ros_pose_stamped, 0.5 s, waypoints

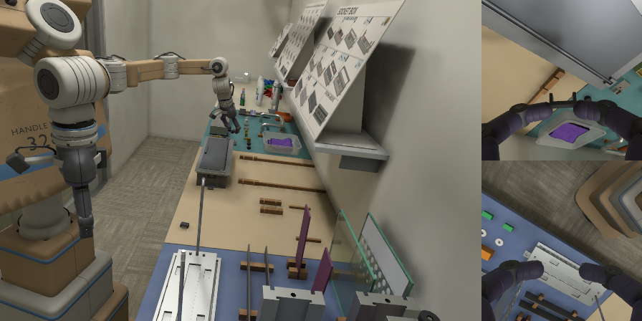R 345 -238 281, 1 -1 -100, -71 70 -1, 33, tips 0 -25 130, 0 24 131. L 321 727 154, 18 39 -90, -82 57 9, 19, tips 0 19 131, 0 -16 130. Base. Camera 680 -611 627, -20 89 -40, 95 27 12
right_pose: {position: {x: 0.3450, y: -0.2375, z: 0.2811}, orientation: {x: -0.384, y: 0.923, z: -0.004, w: 0.001}}
right_gripper: {position: 0.0327}
right_thumb: {thumb_x: 0.0000, thumb_y: -0.0251, thumb_z: 0.1305}
right_index: {index_x: 0.0000, index_y: 0.0241, index_z: 0.1308}
left_pose: {position: {x: 0.3206, y: 0.7275, z: 0.1537}, orientation: {x: -0.444, y: 0.869, z: 0.137, w: 0.172}}
left_gripper: {position: 0.0190}
left_thumb: {thumb_x: 0.0000, thumb_y: 0.0192, thumb_z: 0.1306}
left_index: {index_x: 0.0000, index_y: -0.0163, index_z: 0.1303}
base: {forward: 0.0000, left: 0.0000, turn_left: 0.000}

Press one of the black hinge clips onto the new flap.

right_pose: {position: {x: 0.3453, y: -0.2374, z: 0.2811}, orientation: {x: -0.384, y: 0.923, z: -0.004, w: 0.001}}
right_thumb: {thumb_x: 0.0000, thumb_y: -0.0248, thumb_z: 0.1306}
right_index: {index_x: 0.0000, index_y: 0.0237, index_z: 0.1308}
left_pose: {position: {x: 0.2890, y: 0.8065, z: 0.1340}, orientation: {x: -0.650, y: 0.676, z: 0.277, w: 0.210}}
left_gripper: {position: 0.0048}
left_thumb: {thumb_x: 0.0000, thumb_y: 0.0072, thumb_z: 0.1236}
left_index: {index_x: 0.0000, index_y: 0.0018, index_z: 0.1192}
